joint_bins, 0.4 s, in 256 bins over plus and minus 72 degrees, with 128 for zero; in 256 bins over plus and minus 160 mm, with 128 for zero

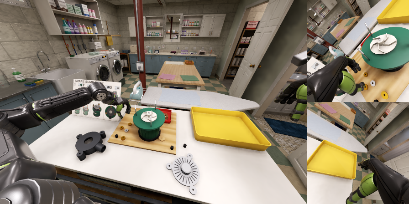R joints 119 43 -93 83 -96 81 -138, 578 -238 1209, -1 0 -100, 100 -4 -1, 96, tips 15 -12 123, 21 106 124, 4 106 125, -13 107 122, -28 104 102. L joints 109 89 -103 114 77 -62 27, 441 418 1026, -1 0 -100, -100 2 1, 36, tips 15 -21 124, 23 -72 126, 7 -73 125, -10 -40 66, -22 -40 59. Torso joints 434. Base. Camera 101 43 1424, 74 39 -55, 47 -88 0

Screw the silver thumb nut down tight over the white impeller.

128 128 128 128 128 128 128 255 128 128 128 128 128 128 128 128 128 128 128 128 128 128 128 110 128 118 127 110 152 139 97 128 128 128 128 128 128 128 128 128 128 128 128 128 128 128 128 128 128 128
